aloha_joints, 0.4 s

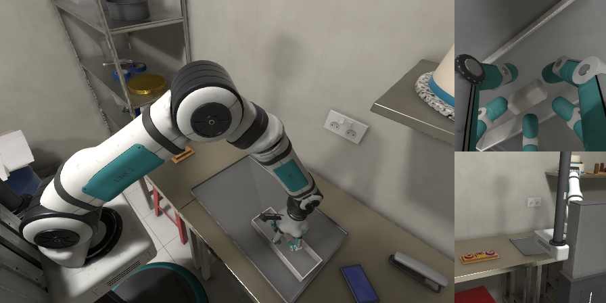R joints 28 47 98 0 35 -23, 543 -257 854, 0 0 -100, 100 -9 0, 50, tips 0 -33 147, 31 -10 146, 19 26 146, -19 27 146, -31 -10 146. Torso joints 737. Base. Camera 140 -377 1595, 49 54 -69, 76 -65 3
[0.491, 0.819, 1.717, 0.003, 0.607, -0.400, 0.31, 0.000, -0.033, 0.147, 0.031, -0.010, 0.146, 0.019, 0.026, 0.146, -0.019, 0.027, 0.146, -0.031, -0.010, 0.146, 0.737, 0.000, 0.000, 0.000]

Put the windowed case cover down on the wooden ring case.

[0.491, 0.818, 1.718, 0.003, 0.606, -0.400, 0.18, 0.000, -0.021, 0.147, 0.020, -0.007, 0.146, 0.013, 0.017, 0.146, -0.013, 0.017, 0.146, -0.026, -0.008, 0.146, 0.737, 0.000, 0.000, 0.000]
